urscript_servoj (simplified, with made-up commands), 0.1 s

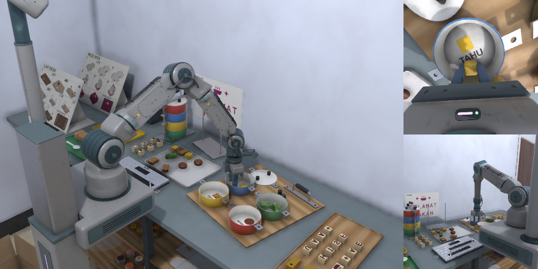R joints 1 58 -24 96 38 34 -15, 568 -167 34, 0 0 -100, -53 -85 0, 29. Torso joints 606. Base. Camera -634 -1107 1091, 64 60 -47, 69 -73 1
servoj([0.0183, 1.0082, -0.4179, 1.6826, 0.6654, 0.5942, -0.2631])
rq_move(188)
set_torso([0.606])
set_base([0.000, 0.000, 0.0000])

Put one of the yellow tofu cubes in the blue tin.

rq_move(177)
set_base([0.000, 0.000, 0.0002])
